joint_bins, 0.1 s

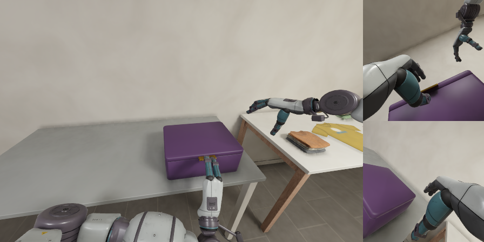R joints 105 88 -73 107 103 -32 -15, 728 -473 1063, 37 18 -91, 81 41 41, 119, tips 21 -14 152, 30 129 154, 5 130 155. L joints 83 16 -105 114 -73 -97 94, 591 -179 941, 98 -18 -10, -10 0 -99, 50, tips 21 -23 153, 30 -93 155, 5 -94 154. Torso joints 405. Base. Head -8 30. Camera 236 -13 1381, 86 -12 -50, -14 -99 0

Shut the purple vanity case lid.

128 128 128 128 128 128 128 255 128 128 128 128 128 128 128 128 128 128 131 129 134 131 129 126 124 129 131 128 128 126 128 128 125 128 128 128 128 128 128 128
